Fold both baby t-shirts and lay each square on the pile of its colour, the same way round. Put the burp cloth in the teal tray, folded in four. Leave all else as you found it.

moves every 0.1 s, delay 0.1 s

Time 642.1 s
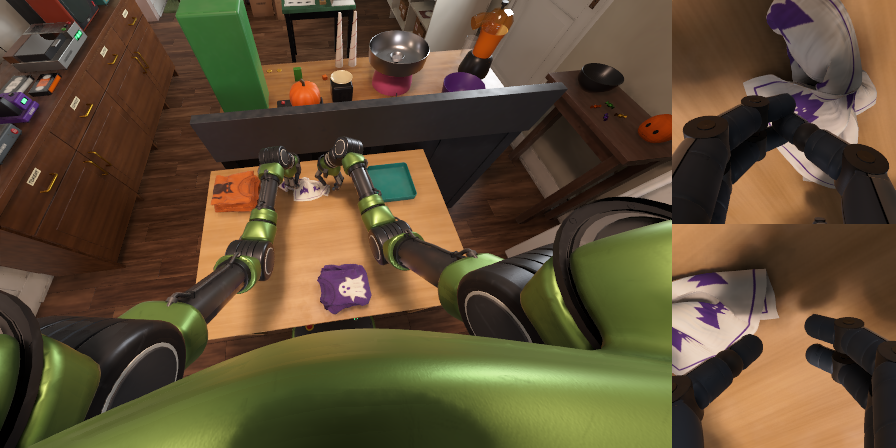C564 R493696392500600500595500470029t500476645i512523646m488522647e538640305 L457697395500600499537501593000t500501643i512498646m488498646e447639291

L503486514505504500500t500503500i500498500m500499500
L502490511504503500500t500505501i500497501m500498501
L501494506t500504501i500497501
hold
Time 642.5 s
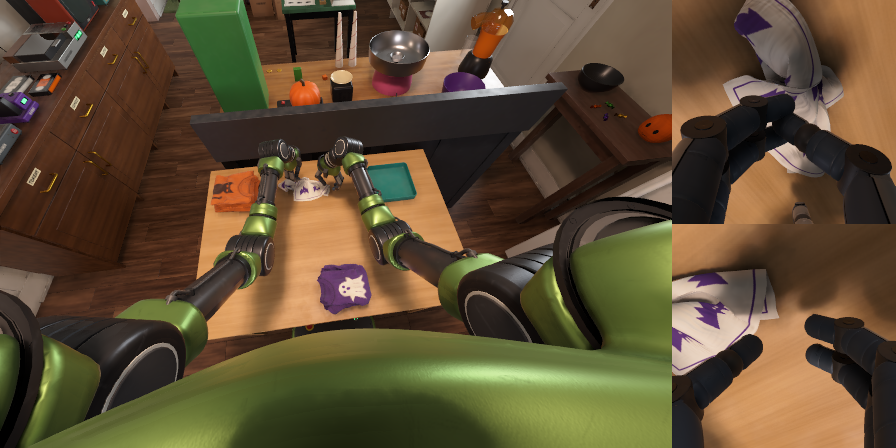C564 R493696392500600500595500470029t500476645i512523646m488522647e537640305 L457692400500600505541496591000t500501642i512498645m488498646e447637294

Lt500504501
hold
Li500496501m500497501
Lt500505501m500496501
L501500498500503500500t500507502i500494502m500494501
L501502496500507501500t500511503i500489503m500490502
L502504494500512501500t500515503i500485503m500486503
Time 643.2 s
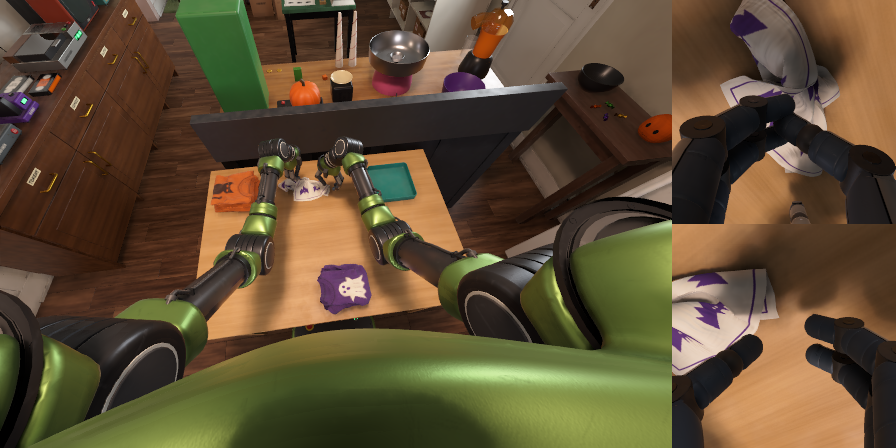C564 R493696392500600500595500470029t500476645i512523646m488522647e538640305 L458692400500600505543496590000t500502641i512498645m488498645e447637294

L502505493499515501500t500514502m500488502
L503506493499517500500t500509501i500492501m500491501
L503506493499518500500t500506501i500494500m500493500
L503507492499518500500t500503501m500496500
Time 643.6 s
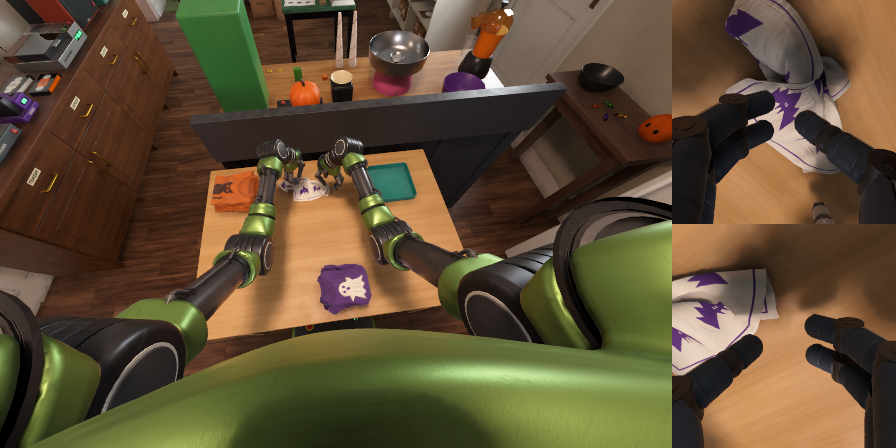C564 R493696392500600500595500470029t500476645i512523646m488522647e538640305 L458694398499600504556497583015t500517644i512484648m488485648e446637294

L503506492499518501500t500503500i500496499m500496499
L503506492499517500500t500502500m500498499
L503506492499517500500t500504500i500497499m500496499
L503506492499517500500m500497500
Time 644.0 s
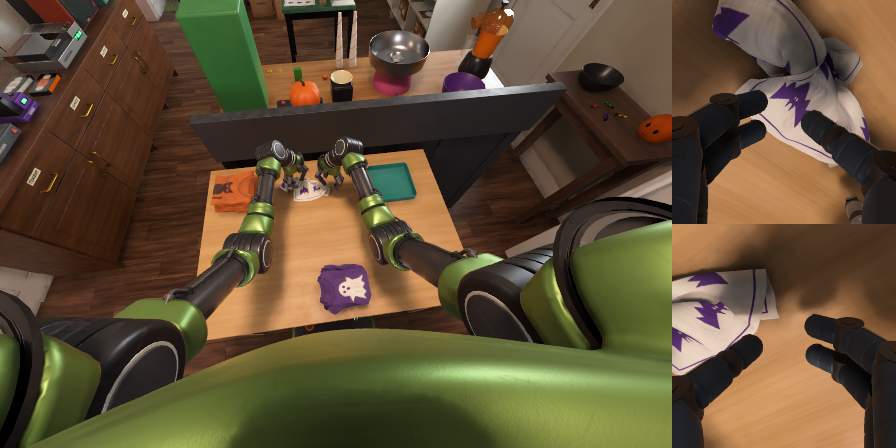C564 R493696392500600500595500470029t500476645i512523646m488522647e538640305 L459696396500600503573498569024t500521645i512480647m488480647e446636295

L503506493499518500500t500504500i500496500m500496500
L503506493499518500500
L503506492499517500500t500503500i500496500m500496500
L503506492499516500500m500498500
